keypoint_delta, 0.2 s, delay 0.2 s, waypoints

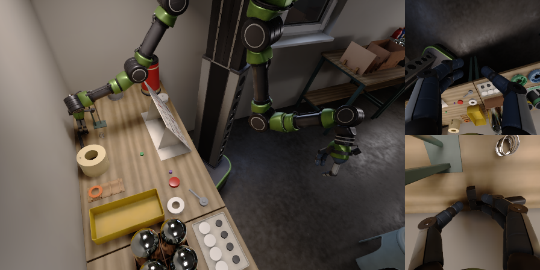R -599 981 880, -6 100 -3, 44 0 -90, 32, tips 0 -26 145, 12 24 146, -12 24 147. L 564 687 484, 0 100 0, -3 0 -100, 32, tips 0 25 145, 12 -24 146, -12 -24 146. Base. Camera 1041, 8 74 67, 99 -11 0

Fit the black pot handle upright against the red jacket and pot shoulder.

R500529501496499504500500496t500500500i500501500m500501500 L499500500t500500500i500500500m500501500 B500500500
